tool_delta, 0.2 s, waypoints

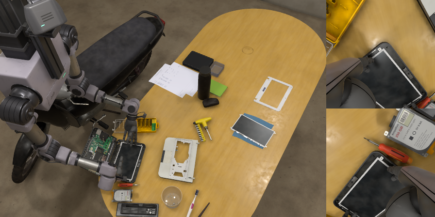R -330 1591 792, 18 21 96, -9 98 -20, 96, tips 15 -12 123, 30 141 100, 5 139 114, -20 145 97, -40 102 103. L -296 1591 938, -26 22 -94, -2 -98 -22, 96, tips 15 12 123, 30 -142 99, 5 -139 114, -20 -143 99, -40 -101 104. Base. Camera 1695, -5 80 59, 100 6 0

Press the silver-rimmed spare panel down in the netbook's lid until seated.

R498507503502500500500t500500500i501506492m500500499r500500500l500500500 L498492504497500501500t500500500i501495493m500500500r500496496l499499499 B500500500
